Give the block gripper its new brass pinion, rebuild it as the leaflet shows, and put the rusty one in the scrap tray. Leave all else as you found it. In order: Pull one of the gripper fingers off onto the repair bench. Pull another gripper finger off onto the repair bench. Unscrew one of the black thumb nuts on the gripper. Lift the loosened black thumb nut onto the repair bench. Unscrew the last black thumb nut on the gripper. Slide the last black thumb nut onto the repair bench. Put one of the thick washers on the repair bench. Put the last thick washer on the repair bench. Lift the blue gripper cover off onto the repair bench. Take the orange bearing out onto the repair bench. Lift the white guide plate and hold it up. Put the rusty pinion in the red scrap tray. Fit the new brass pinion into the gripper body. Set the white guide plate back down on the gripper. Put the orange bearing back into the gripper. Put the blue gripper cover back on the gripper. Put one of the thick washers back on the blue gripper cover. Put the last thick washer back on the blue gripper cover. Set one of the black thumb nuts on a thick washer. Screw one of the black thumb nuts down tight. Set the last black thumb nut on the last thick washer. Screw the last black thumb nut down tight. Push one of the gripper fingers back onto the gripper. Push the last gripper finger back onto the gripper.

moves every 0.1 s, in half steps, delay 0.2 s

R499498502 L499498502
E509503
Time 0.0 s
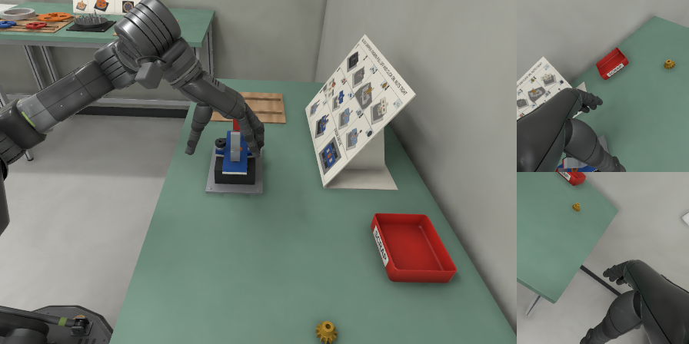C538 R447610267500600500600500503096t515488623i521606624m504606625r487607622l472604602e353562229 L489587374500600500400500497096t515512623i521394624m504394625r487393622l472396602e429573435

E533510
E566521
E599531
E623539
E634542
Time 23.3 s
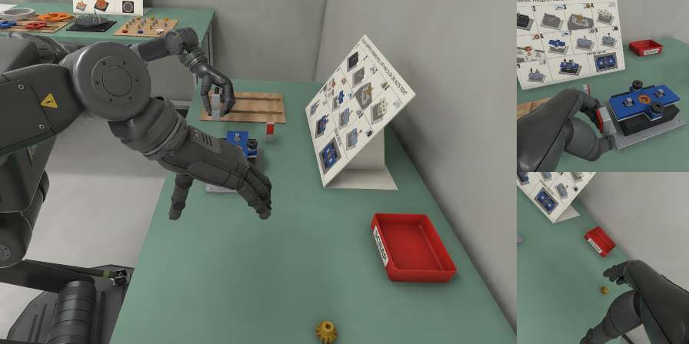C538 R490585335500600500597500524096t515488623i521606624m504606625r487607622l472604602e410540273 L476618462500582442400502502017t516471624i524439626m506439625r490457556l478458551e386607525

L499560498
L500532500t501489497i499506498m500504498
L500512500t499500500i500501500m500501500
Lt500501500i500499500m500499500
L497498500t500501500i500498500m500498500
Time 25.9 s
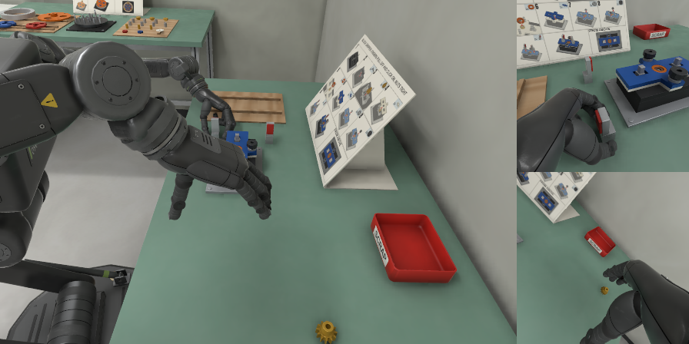C538 R490585335500600500597500524096t515488623i521606624m504606625r487607622l472604602e410540273 L475636465500582442400501502036t515478625i524428626m506428625r490460566l479461559e380612524

E471511
E439522
E406534
E379543
E363549
E361549
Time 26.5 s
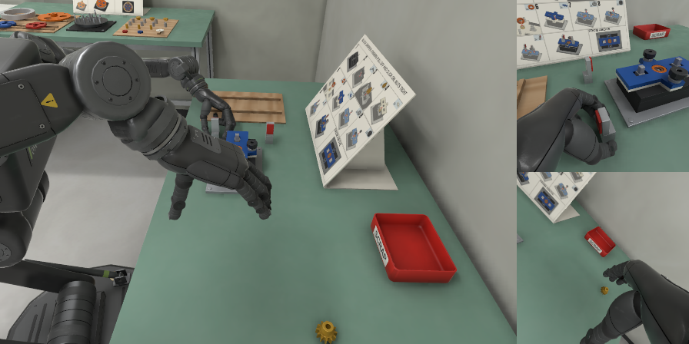C538 R490585335500600500597500524096t515488623i521606624m504606625r487607622l472604602e410540273 L475636465500582442400501502036t515478625i524428626m506428625r490460566l479461559e380612524

E373545
E397536
E431525
hold
hold
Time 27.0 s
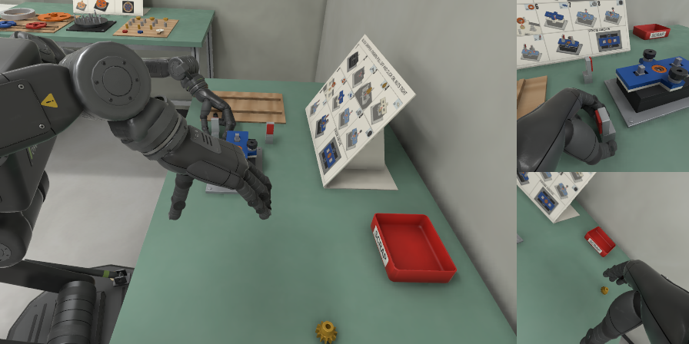C538 R490585335500600500597500524096t515488623i521606624m504606625r487607622l472604602e410540273 L475636465500582442400501502036t515478625i524428626m506428625r490460566l479461559e380612524

hold
hold
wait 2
L500494500
L500468502
L500438500
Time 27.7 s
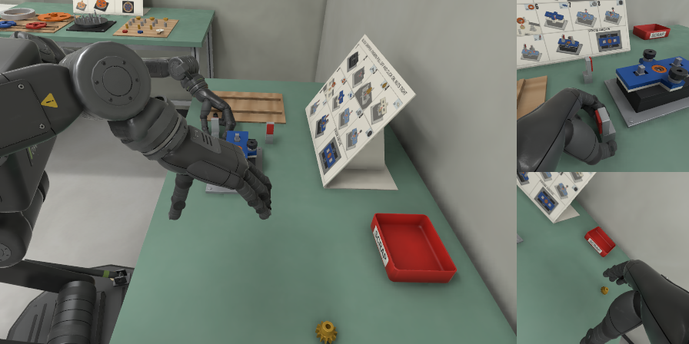C538 R490585335500600500597500524096t515488623i521606624m504606625r487607622l472604602e410540273 L475636465500582442400501502036t515478625i524428626m506428625r490460566l479461559e380612524

L500406500
L500390498502502500500
L505380491512508497500
L513386478522514495500e577452491
L534418450528518497500
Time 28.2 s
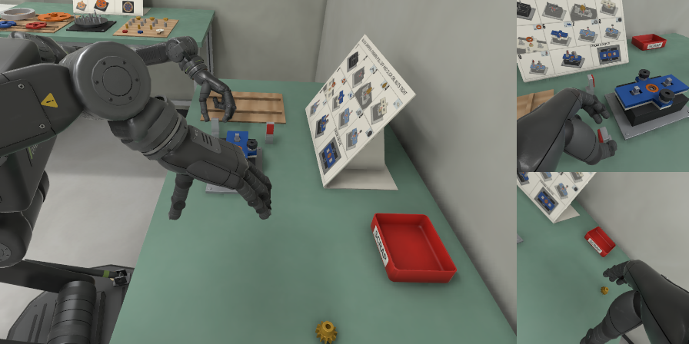C538 R490585335500600500597500524096t515488623i521606624m504606625r487607622l472604602e410540273 L476622465500582443400502502036t515478625i524428626m506428625r490460566l479461559e384607525

L555450423528518497500
L565478404528518495500
L568490399529516492500
L568498399529516492500
L567506403528516495500
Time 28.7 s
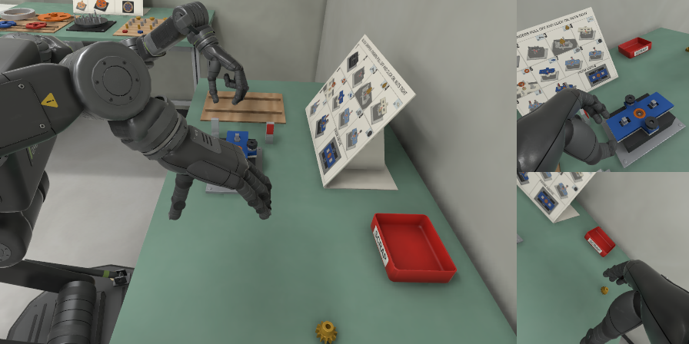C538 R490585335500600500597500524096t515488623i521606624m504606625r487607622l472604602e410540273 L486602451496592462401503517036t515478625i524428626m506428625r490460566l479461559e410598516

L555536419528518495500
L539568437527518493500
L518582468527516493500
L505574489525522493500e505516489
L498544500515552494500e497506504
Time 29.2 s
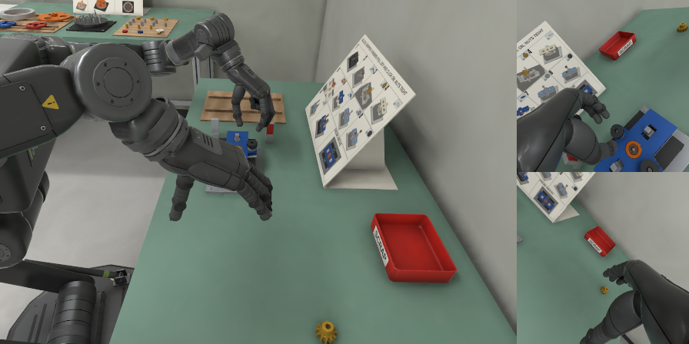C538 R490585334500600500597500524096t515488623i521606624m504606625r487607622l472604602e410540273 L501609429497599488405501533036t515478625i524428626m506428625r490460566l479461559e431594497

L496516502505584495500e497494506
L498500502500602498500
L498498502498604500500
L498498500498608500500
L498496500498614500500
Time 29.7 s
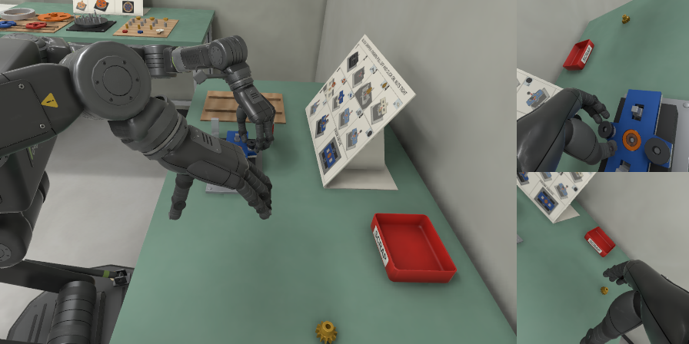C538 R490585335500600500597500524096t515488623i521606624m504606625r487607622l472604602e410540273 L502619429499600501435499576036t515478625i524428626m506428625r490460566l479461559e432595495

L498496500496590498500e537468437
L496496500498546498500
L497496504500512498500
hold
hold
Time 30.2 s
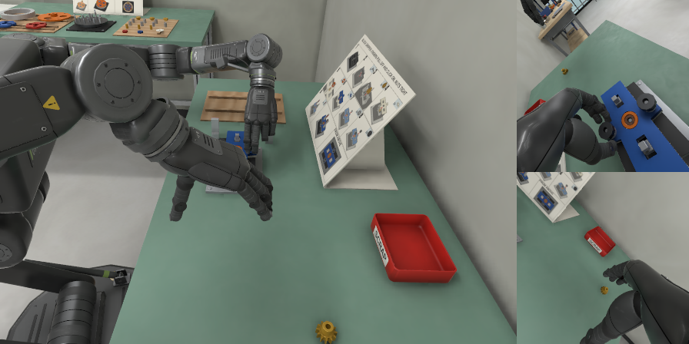C538 R490585335500600500597500524096t515488623i521606624m504606625r487607622l472604602e410540273 L502619428499600499506501600036t515478625i524428626m506428625r490460566l479461559e440590482

hold
hold
hold
L500498502502498500500t500496500i500504500m500503500
Lt500494500i500506500m500505500
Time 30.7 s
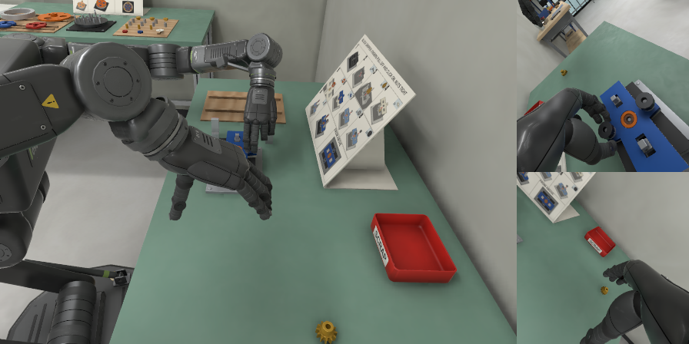C538 R490585335500600500597500524096t515488623i521606624m504606625r487607622l472604602e410540273 L502619428500600500507500600036t515478625i524428626m506428625r490460566l479461559e440590482

Li500507500m500505500
Lt499495500i500507500m500505500
Lt499500500i500507500m500505500
Li500502500m500505500
Li499501499m500506500
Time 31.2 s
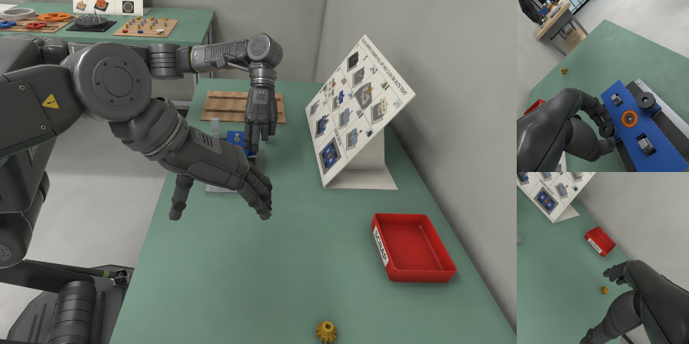C538 R490585335500600500597500524096t515488623i521606624m504606625r487607622l472604602e410540273 L502619428500600501507499600024t515473625i524435626m506434626r490460566l479461559e440590482

Lt501491498i499507498m500503499
Lt502478494i498514496m500508496r500500497l500499498
Lt503470490i498517495m500511494l501500497
L496498502500494500500t503474491r500500497l501500497
L496498502500456500500r500500497l501499498
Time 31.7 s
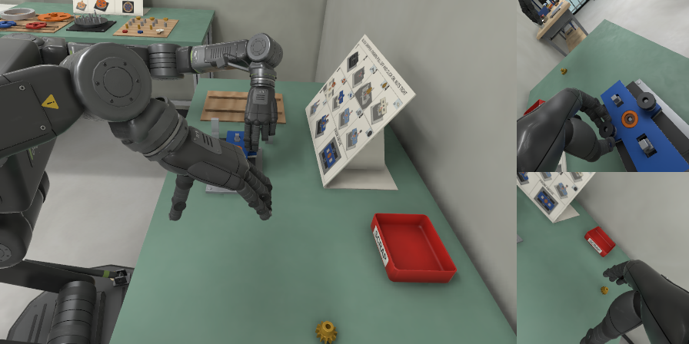C538 R490585335500600500597500524096t515488623i521606624m504606625r487607622l472604602e410540273 L502619428500600501507500600020t515472624i524437626m506438625r490459565l479461558e440590482

L496498502500412500500t503473490i496516494m499511495r500500497l501500498
L496498502500392498500t505470488i496518493m499512494r500500497l500500498
L496498502500392498500t507466485i495521492m499515493r500500497l500500498
L496498500500392498500l500500498e479516527
L498498498500390498500t508467486r500499497l500499498e494530499
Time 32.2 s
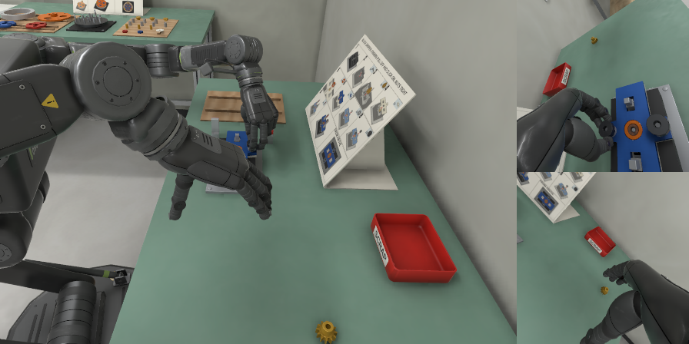C538 R490585335500600500597500524096t515488623i521606624m504606625r487607622l472604602e410540273 L502619429499600501450499587018t512470624i525437626m506438625r490460560l479461554e434593492

L498498498500388498500t509467486l500499498
L498498498500384498500t508470488i497519493m499513494
L498498498500414498500t503486496i499509498m500506498r500500501l500501500
L498496498500458498500t499500500i500499500m500499500r500501501l500501501
Lt500501500i499498500m500498500
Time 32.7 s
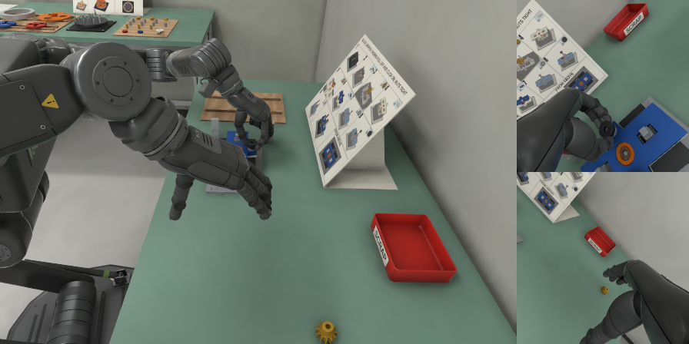C538 R490585335500600500597500524096t515488623i521606624m504606625r487607622l472604602e410540273 L502619429500600500400499509018t513471624i525437626m506439625r490459557l479459552e433597493

L498498500t500501500i499497500m500498500
Li499497500m500498500
Lt501502500i500496500m500496500
Lt502507499i500492499m500492500r500500502l501500502
Lt504507499i500494499r500499504l500499504
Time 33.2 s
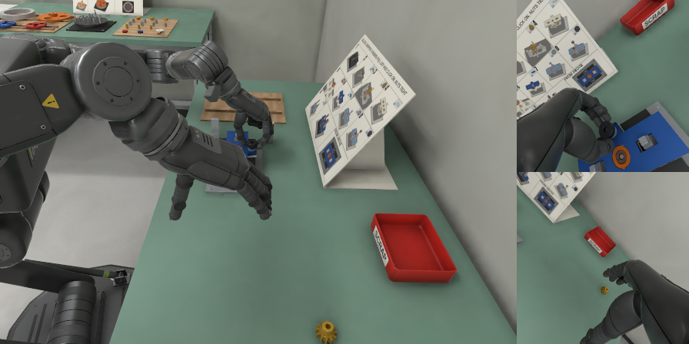C538 R490585335500600500597500524096t515488623i521606624m504606625r487607622l472604602e410540273 L502619429500600500400500500025t511474624i524434626m506435625r490460558l478460553e435596490

Lt503504500r500499505l500500504
Lt501500500r500500504l500500503
L498496514t500499501r500501503
L498496532i500501500r499500502l500500502
L508496531r499500502
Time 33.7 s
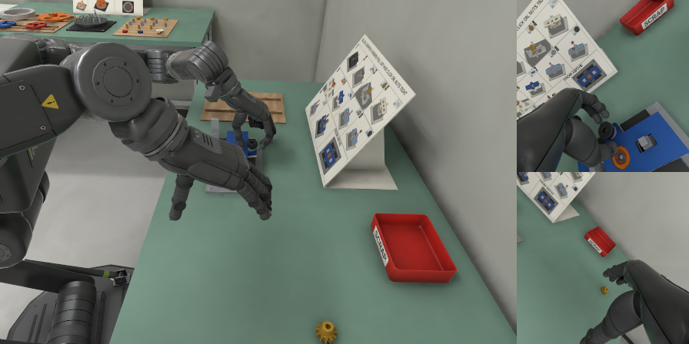C538 R490585335500600500597500524096t515488623i521606624m504606625r487607622l472604602e410540273 L502619429500600500400500500037t515480624i524427625m506428625r491459564l478460557e435596490

L522498515
L523496475r500500501
L510496436l501501501
L479496430
L450496450t509492500
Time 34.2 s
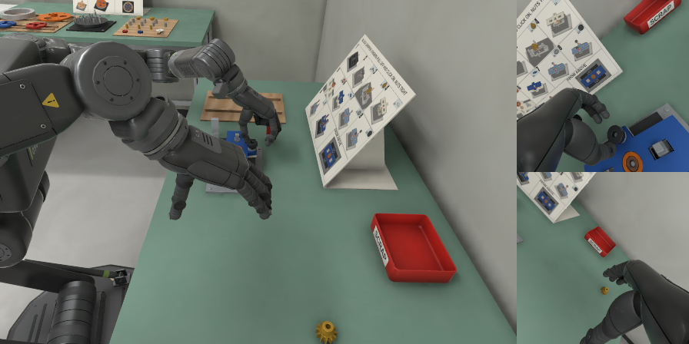C538 R490585335500600500597500524096t515488623i521606624m504606625r487607622l472604602e410540273 L506619430500600501400500499040t509482625i524428625m506428625r490460566l478460559e435596490

L449498498
L471500542t501498499
L490498568
L497500577t499501500
L518498550i499502500m499508499
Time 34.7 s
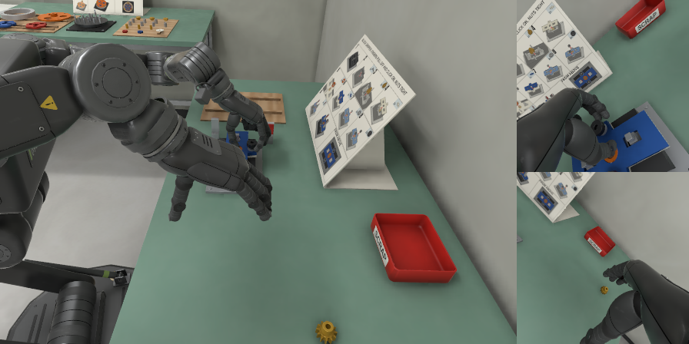C538 R490585334500600500597500524096t515488623i521606624m504606625r487607622l472604602e410540273 L499618426501600500400501500039t516478624i524428625m507421626r490460566l479461560e435598489

L544500513500500502500i498507500m500502500e514486484
L546496462i499502500e533482454
L526498428e535488441
L484496431m500499500
L450496452t508492500
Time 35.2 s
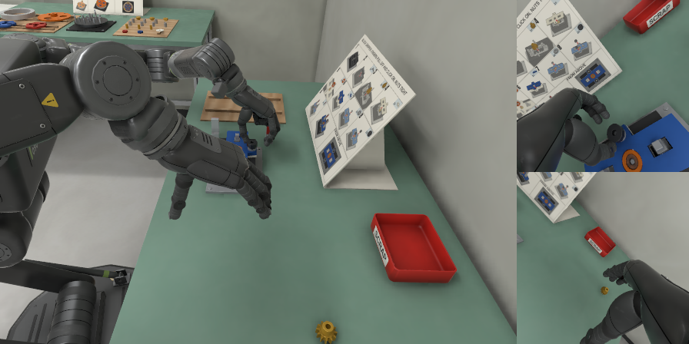C538 R490585335500600500597500524096t515488623i521606624m504606625r487607622l472604602e410540273 L506619430499600501400499500039t510483624i524428626m506428625r490460566l479461560e435596490

L448498500
L471498542t501498500
L492498567
L499500575m499506499
L516498550m499507498
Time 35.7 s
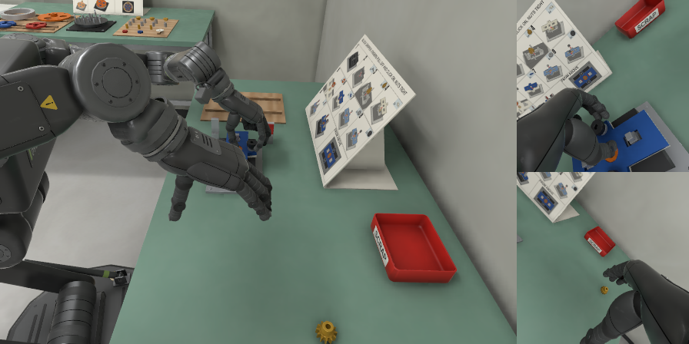C538 R490585334500600500597500524096t515488623i521606624m504606625r487607622l472604602e410540273 L499618426500600500400500500039t515478624i523428626m507421627r490460566l479461560e435597489

L544498513i499507499m500502499
L546496464i500502500
L524498429m500499501e535486443
L484498431t501500500i500499500
L450496450t508493500
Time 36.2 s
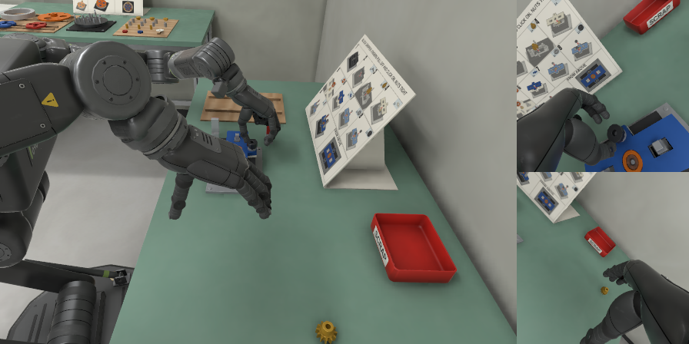C538 R490585335500600500597500524096t515488623i521606624m504606625r487607622l472604602e410540273 L506619430499600501400499500039t510482624i524428626m506428625r490460566l479461560e435597490

L449498498
L471498542
L492498569
L497500577
L516498550m499507498
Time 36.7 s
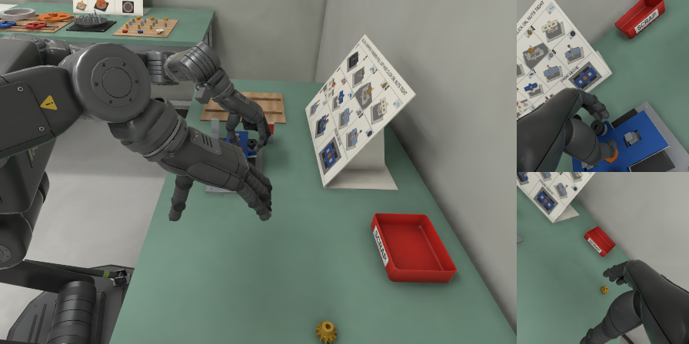C538 R490585334500600500597500524096t515488623i521606624m504606625r487607622l472604602e410540273 L499618426500600500400500500040t515479624i524428625m507421627r490460566l479461560e435597489

L544498513i498507499m500502499
L548496462
L526498428i500501500e535486441
L484498431t501500500
L450498452t508492500
